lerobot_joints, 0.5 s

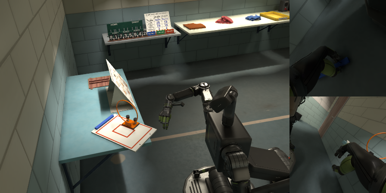R joints 77 99 -79 121 155 -50 -73, 339 -259 656, 17 50 -85, 31 79 53, 32, tips 15 23 124, 24 70 125, 6 70 125, -10 40 66, -21 39 59. L joints -6 36 -69 34 50 33 10, 134 392 16, -1 0 -100, -97 25 1, 16, tips 14 -31 124, 26 -61 127, 7 -62 125, -10 -40 59, -21 -40 54. Torso joints 10. Base. Camera 503 1108 1724, -2 -86 -51, -100 6 -6
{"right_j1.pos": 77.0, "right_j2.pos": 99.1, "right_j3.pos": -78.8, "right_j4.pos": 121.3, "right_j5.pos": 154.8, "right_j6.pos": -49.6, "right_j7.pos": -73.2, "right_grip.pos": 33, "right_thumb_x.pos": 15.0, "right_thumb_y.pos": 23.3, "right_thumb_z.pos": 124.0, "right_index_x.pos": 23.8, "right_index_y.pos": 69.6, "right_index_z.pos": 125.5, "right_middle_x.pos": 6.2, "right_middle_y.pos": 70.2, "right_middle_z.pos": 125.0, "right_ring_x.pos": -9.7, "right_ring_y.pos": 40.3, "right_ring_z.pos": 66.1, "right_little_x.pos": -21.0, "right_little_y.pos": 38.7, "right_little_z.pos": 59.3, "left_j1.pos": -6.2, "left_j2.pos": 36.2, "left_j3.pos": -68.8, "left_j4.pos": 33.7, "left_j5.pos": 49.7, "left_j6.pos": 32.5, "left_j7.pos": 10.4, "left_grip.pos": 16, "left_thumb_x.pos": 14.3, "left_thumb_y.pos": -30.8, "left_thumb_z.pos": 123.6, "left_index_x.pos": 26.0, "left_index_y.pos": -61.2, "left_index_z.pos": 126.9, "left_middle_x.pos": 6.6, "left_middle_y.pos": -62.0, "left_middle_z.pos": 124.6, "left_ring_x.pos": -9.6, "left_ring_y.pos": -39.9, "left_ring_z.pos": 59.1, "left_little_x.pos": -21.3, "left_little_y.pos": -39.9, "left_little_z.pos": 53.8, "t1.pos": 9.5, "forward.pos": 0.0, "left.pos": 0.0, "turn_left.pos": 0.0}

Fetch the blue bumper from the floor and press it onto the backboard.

{"right_j1.pos": 77.0, "right_j2.pos": 99.2, "right_j3.pos": -78.8, "right_j4.pos": 121.4, "right_j5.pos": 154.8, "right_j6.pos": -49.6, "right_j7.pos": -73.2, "right_grip.pos": 33, "right_thumb_x.pos": 15.2, "right_thumb_y.pos": 23.3, "right_thumb_z.pos": 124.1, "right_index_x.pos": 23.4, "right_index_y.pos": 69.8, "right_index_z.pos": 125.3, "right_middle_x.pos": 6.2, "right_middle_y.pos": 70.1, "right_middle_z.pos": 125.0, "right_ring_x.pos": -9.7, "right_ring_y.pos": 40.4, "right_ring_z.pos": 66.3, "right_little_x.pos": -20.8, "right_little_y.pos": 38.6, "right_little_z.pos": 59.2, "left_j1.pos": -8.5, "left_j2.pos": 39.0, "left_j3.pos": -66.1, "left_j4.pos": 40.0, "left_j5.pos": 51.4, "left_j6.pos": 29.2, "left_j7.pos": 6.3, "left_grip.pos": 1, "left_thumb_x.pos": 16.6, "left_thumb_y.pos": -49.0, "left_thumb_z.pos": 117.9, "left_index_x.pos": 22.1, "left_index_y.pos": -44.9, "left_index_z.pos": 121.4, "left_middle_x.pos": 5.5, "left_middle_y.pos": -54.3, "left_middle_z.pos": 121.7, "left_ring_x.pos": -10.6, "left_ring_y.pos": -41.6, "left_ring_z.pos": 55.9, "left_little_x.pos": -21.5, "left_little_y.pos": -41.5, "left_little_z.pos": 50.9, "t1.pos": 9.4, "forward.pos": 0.0, "left.pos": -0.2, "turn_left.pos": 0.0}
